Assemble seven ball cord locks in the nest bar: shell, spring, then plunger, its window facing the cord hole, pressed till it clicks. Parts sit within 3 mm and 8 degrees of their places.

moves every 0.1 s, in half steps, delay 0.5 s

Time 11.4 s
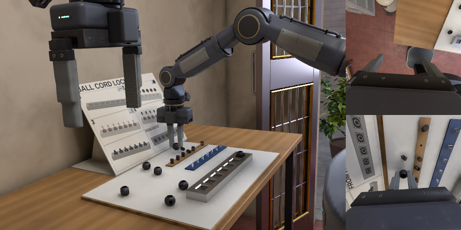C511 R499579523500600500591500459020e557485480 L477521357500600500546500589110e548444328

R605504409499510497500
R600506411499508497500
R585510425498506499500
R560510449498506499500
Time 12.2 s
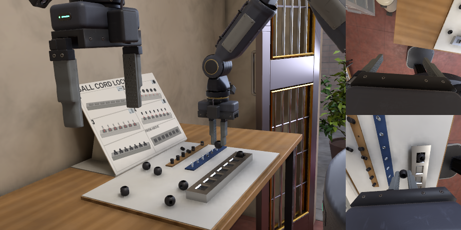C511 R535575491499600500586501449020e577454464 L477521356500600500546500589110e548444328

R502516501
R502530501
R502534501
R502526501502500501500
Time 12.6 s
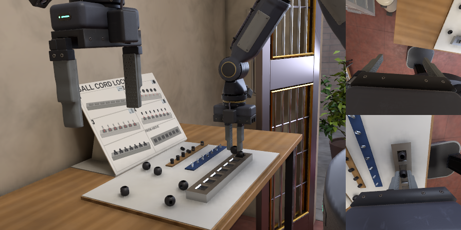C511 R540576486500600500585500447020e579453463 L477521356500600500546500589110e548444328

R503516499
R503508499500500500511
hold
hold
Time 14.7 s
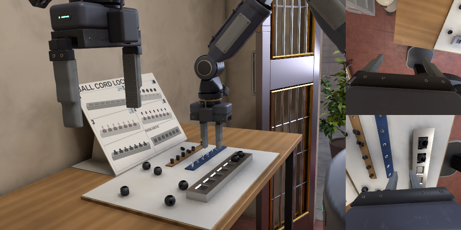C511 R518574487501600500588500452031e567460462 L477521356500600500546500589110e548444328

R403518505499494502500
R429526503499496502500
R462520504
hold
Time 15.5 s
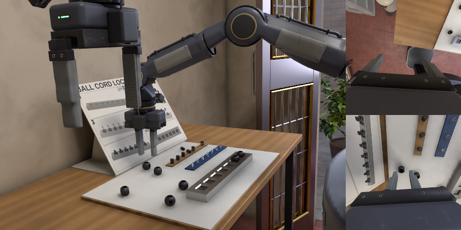C511 R475579489501600500592499461031e544493463 L477521356500600500546500589110e548444328

hold
R502496501
hold
hold
hold
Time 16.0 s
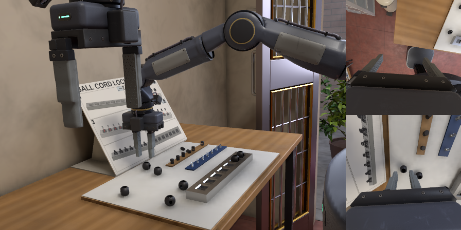C511 R475579489500600500592500461031e544493463 L477521356500600500546500589110e548444328

R504504502500506500500
R506508500500510500500
R504520500500510500500
R503528499
R502530501
R502524501
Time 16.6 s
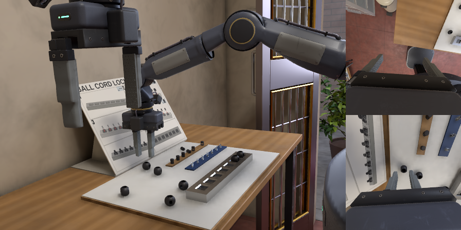C511 R475579489500600500592500461031e544493463 L477521356500600500546500589110e548444328

R502514501
hold
R503502499
R503500499500500500484
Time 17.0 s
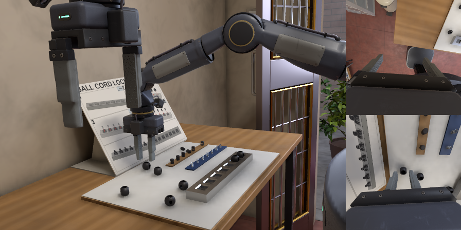C511 R475583489500600500590500456031e543496463 L477521356500600500546500589110e548444328

hold
hold
hold
hold
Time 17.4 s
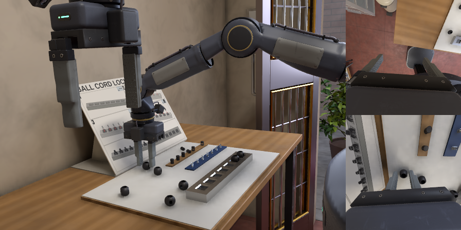C511 R475586489500600500590500456031e543497463 L477521356500600500546500589110e548444328

hold
R502498501499500502494
hold
hold
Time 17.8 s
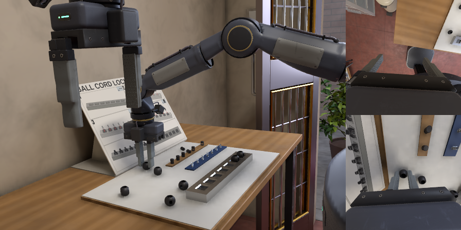C511 R475586489500600500590500456020e543497463 L477521356500600500546500589110e548444328

hold
R503470499
R507442499
R526436496502502501500
R552454489
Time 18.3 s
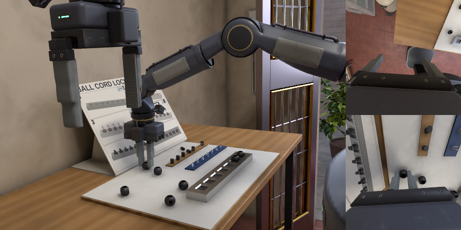C511 R475586489500600500590500456020e543497463 L477521356500600500546500589110e548444328

R580472484501504498500
R604484480498504499500
R615492478498506499500
R620494478
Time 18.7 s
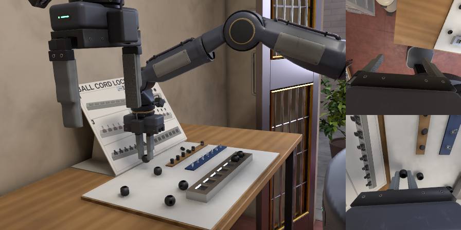C511 R477578489499600500589501455020e545489462 L477521356500600500546500589110e548444328

R618498476501504498500
R617502475501506498500
R616506477
R613508478498504499500
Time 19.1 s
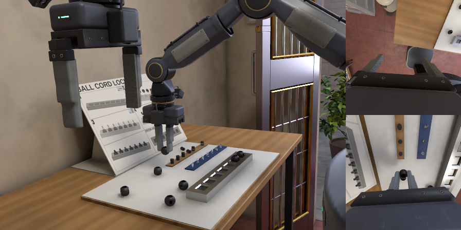C511 R496574485499600500588501453020e556471460 L477521356500600500546500589110e548444328

R596508483498504499500
R571508486
R535506493501502498500
hold
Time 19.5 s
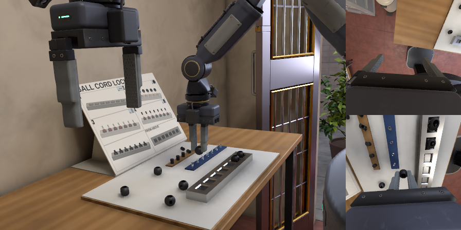C511 R520575480500600501586501450020e569458458 L477521356500600500546500589110e548444328

hold
hold
R503514499
R501530498
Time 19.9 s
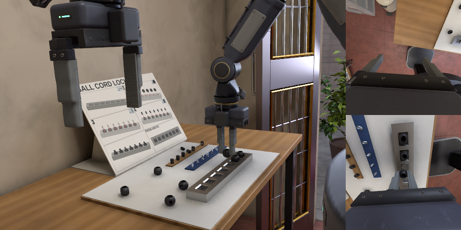C511 R535576478500600500585500448020e575453458 L477521356500600500546500589110e548444328

R501534498
R500526500
R503516499
R503506499499500502511
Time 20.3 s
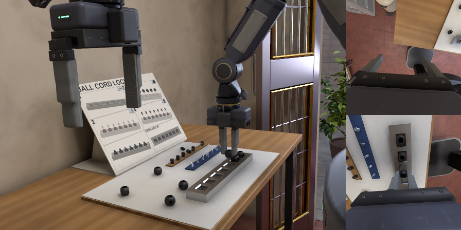C511 R535577478500600500585500448020e574454458 L477521356500600500546500589110e548444328

R502502501
R502500501
hold
hold
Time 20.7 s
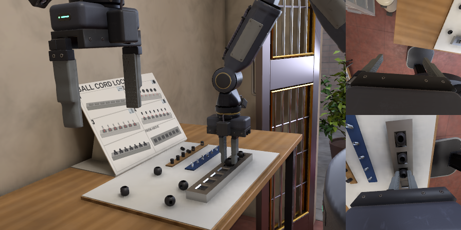C511 R535583477500600500585500448020e570457459 L477521356500600500546500589110e548444328

hold
R502470501
R497444501
R478450500500496500500
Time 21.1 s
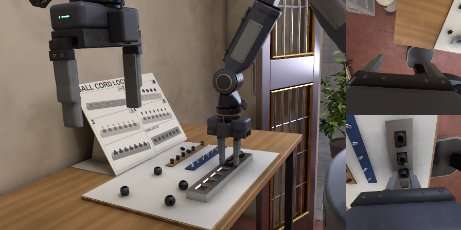C511 R535584477500600500585500448031e570457460 L477521356500600500546500589110e548444328

R451474499500490500500
R418490500500484500500
R393490503500480500500
R380494502500478500500
R378498501500478500500
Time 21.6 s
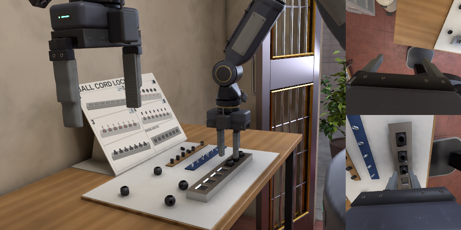C511 R533576477499600500586500448031e575453458 L477521356500600500546500589110e548444328

R379502500500476500500
R387508501499478502500
R404520501501482503500
R430528501501486503500
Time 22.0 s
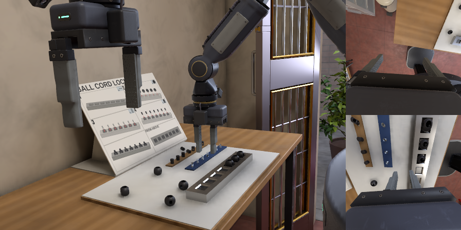C511 R512574478500600500592500460031e565461457 L477521356500600500546500589110e548444328

R463520500
hold
hold
hold
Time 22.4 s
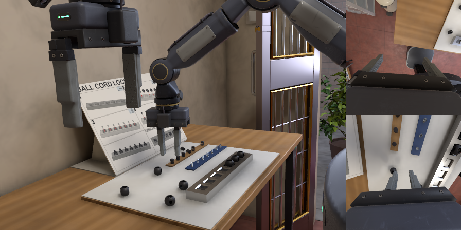C511 R489576478501600500597499475031e552475457 L477521356500600500546500589110e548444328

R502516501
R504532502500498500500
R504536502
R502526501
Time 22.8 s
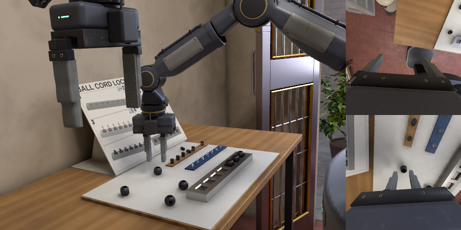C511 R484579478500600500598500478031e549480458 L477521356500600500546500589110e548444328

R503516499
R503508499
R502502501
hold
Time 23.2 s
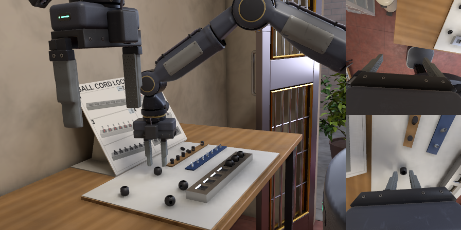C511 R484584478500600500598500479031e547483458 L477521356500600500546500589110e548444328

R502498501500500500484
hold
hold
hold
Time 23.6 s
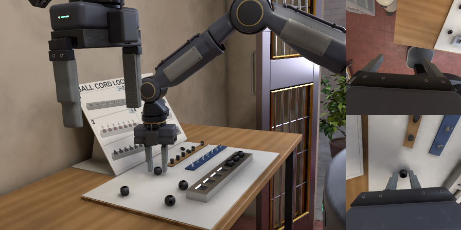C511 R484586478500600500598500479031e547484458 L477521356500600500546500589110e548444328

hold
hold
hold
R502498501499500502494
hold
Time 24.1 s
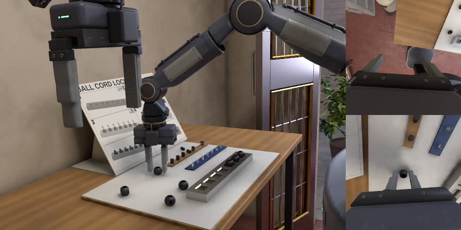C511 R484586478500600500598500479020e547484458 L477521356500600500546500589110e548444328

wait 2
R503470499
R507444499500502500500
R524438495500506500500
R550456490501510498500e536448497
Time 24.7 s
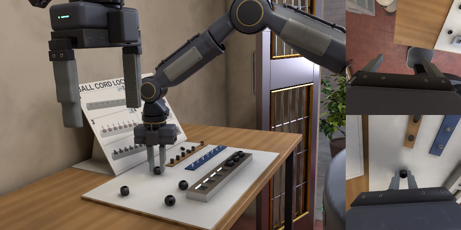C511 R484586478499600500598501479020e547484458 L477521356500600500546500589110e548444328

R577472487500516500500
R597484480500520500500
R609492478500522500500
R610496476499522497500
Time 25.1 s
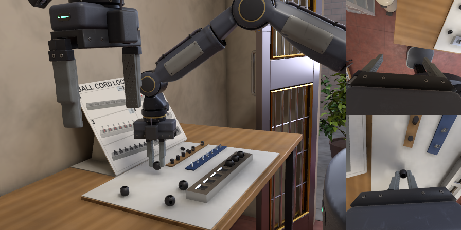C511 R485579478499600500598501478020e550478458 L477521356500600500546500589110e548444328

R609502478499524497500
R606506479500524500500
R590510481500520500500
R566510486500514500500
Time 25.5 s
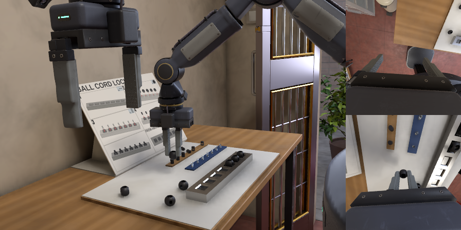C511 R501574474499600500594501466020e561464456 L477521356500600500546500589110e548444328

R535508493
hold
hold
hold
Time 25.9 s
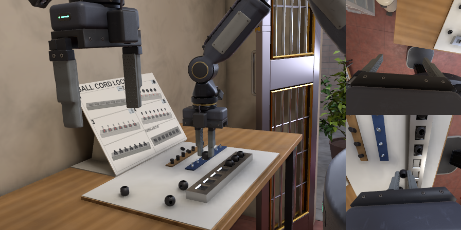C511 R523575470499600500587501451020e571455453 L477521356500600500546500589110e548444328

hold
R503514499
R503530499498500499500
R503534499
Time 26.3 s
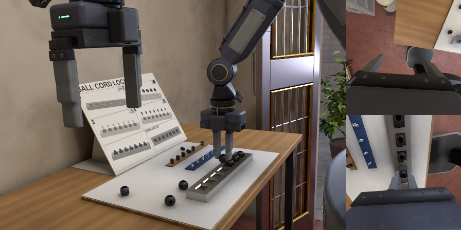C511 R529576468499600500585501447020e573454453 L477521356500600500546500589110e548444328

R500524500500500500500
R502516501
R502508501500500500511
hold
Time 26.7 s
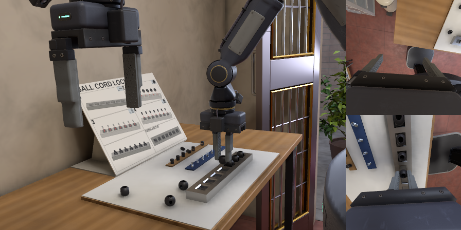C511 R529580468500600500585500447020e570456454 L477521356500600500546500589110e548444328

hold
hold
hold
hold
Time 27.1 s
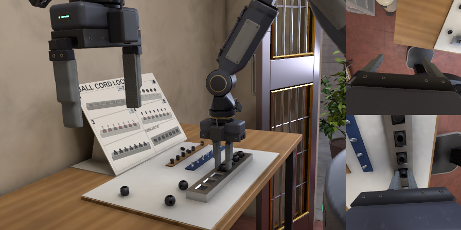C511 R529584468500600500585500447020e567458454 L477521356500600500546500589110e548444328

R503470499
R498444499
R478450491500490500500
R451476482500480500500
R416490472500466500500
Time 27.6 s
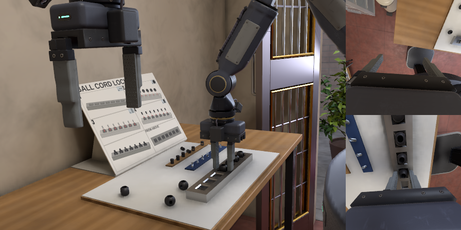C511 R529584468500600500585500447031e567458454 L477521356500600500546500589110e548444328

R392492464500458500500
R379494458500452500500
R377496458500452500500
R377498458499452502500
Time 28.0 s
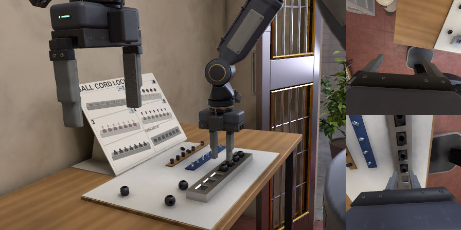C511 R526575467500600500587500451031e571455452 L477521356500600500546500589110e548444328

R381500459499452502500
R381504459501452503500
R382508460499454502500
R403518466499462502500
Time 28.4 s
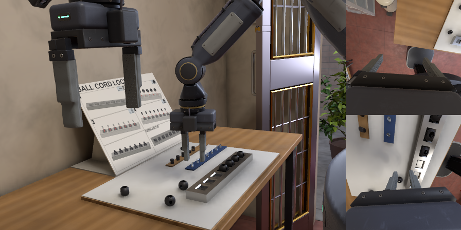C511 R503574460501600500598499480031e559465449 L477521356500600500546500589110e548444328

R431526478499472502500
R462520487
R486506496501496503500
R500498500
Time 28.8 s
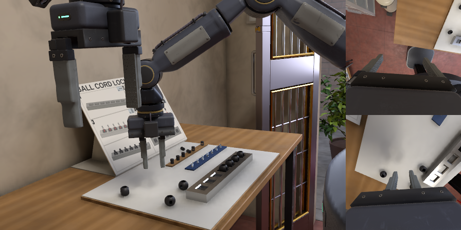C511 R477575450501600500599499515031e545483446 L477521356500600500546500589110e548444328

hold
hold
R504502502499504502500
R506508502499510502500
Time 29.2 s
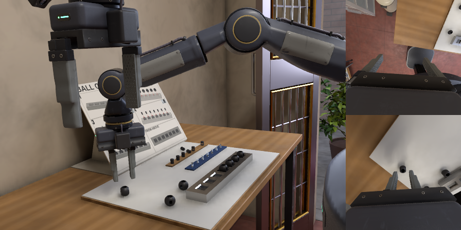C511 R465579446501600500595499531031e539496444 L477521356500600500546500589110e548444328

R506518502
R504526500500504500500
R504528500
R502524501
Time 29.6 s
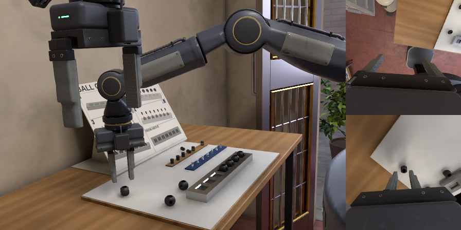C511 R465579446500600500595500531031e539495444 L477521356500600500546500589110e548444328

R502516501
R502506501
hold
R504498502500500500484
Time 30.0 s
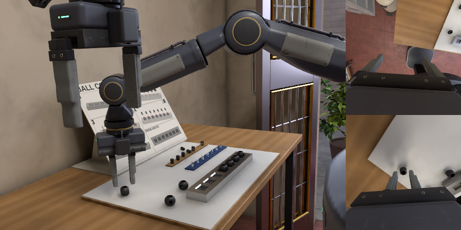C511 R465583446500600500596500527031e539497444 L477521356500600500546500589110e548444328

hold
R502498501
hold
hold
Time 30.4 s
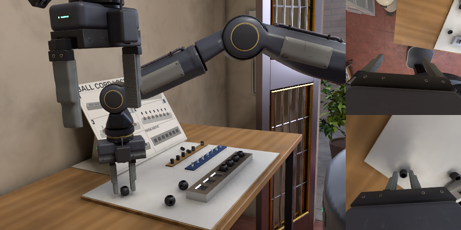C511 R465586446500600500596500527031e538498444 L477521356500600500546500589110e548444328

hold
R504498502500500500494
hold
hold
hold
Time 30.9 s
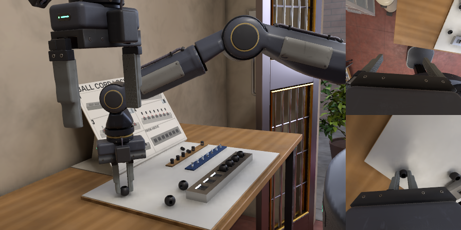C511 R465586446500600500596500527020e538498444 L477521356500600500546500589110e548444328

R503470499
R506444500499502502500
R524438506499510502500
R549454512500520500500
R579472518501530498500
R603482523500540500500
R615490526498544499500
R617494527498546499500
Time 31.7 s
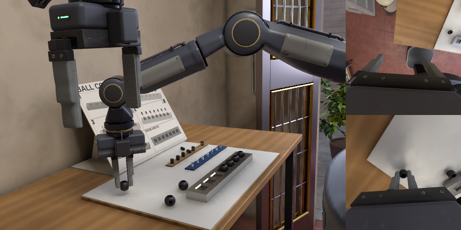C511 R466579446499600500597501525020e541491444 L477521356500600500546500589110e548444328

R616500524499544497500
R617502525501546498500
R617504525501546498500
R611506524501542498500
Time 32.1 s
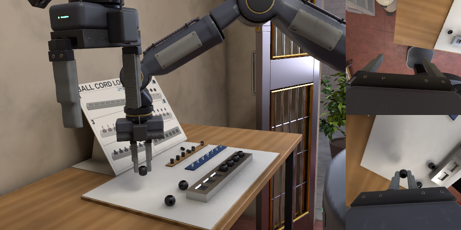C511 R483574450499600500600501502020e552472446 L477521356500600500546500589110e548444328

R593510521498536499500
R566510514500526500500
R537506509501514498500
hold
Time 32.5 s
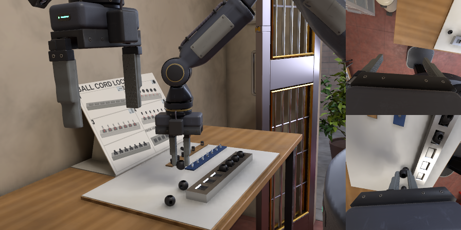C511 R506574456499600500595501469020e564459447 L477521356500600500546500589110e548444328

hold
R502500501500500500500
R502502501
R503516499
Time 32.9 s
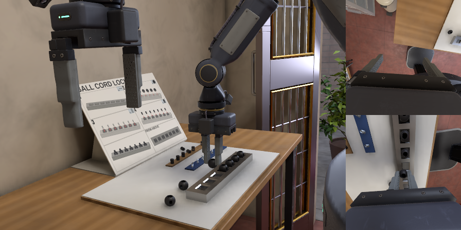C511 R523576459499600500585500448020e569455447 L477521356500600500546500589110e548444328

R501528498
R503532499
R502526501
R502516501
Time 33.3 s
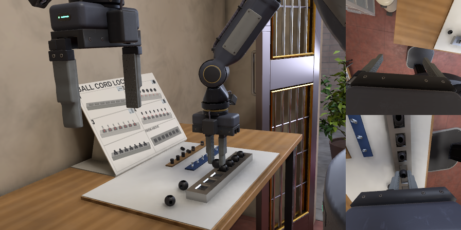C511 R524576460500600500585500447020e569455447 L477521356500600500546500589110e548444328

R500506500499500502511
R502502501
hold
hold
